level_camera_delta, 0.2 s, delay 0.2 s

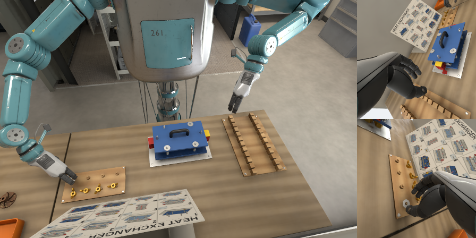R -400 675 254, 0 100 0, 83 0 -56, 32, tips 15 23 124, 24 70 125, 7 70 125. L 226 520 479, 0 100 -1, 43 1 90, 32, tips 15 -23 124, 24 -70 125, 7 -70 125. Base. Camera 733, 1 79 62, 100 -2 0

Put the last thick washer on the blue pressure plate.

R499508500500500501499t500499500i500500500m500500500 L500500500500500500499t500500500i500501500m500500500 B500500500
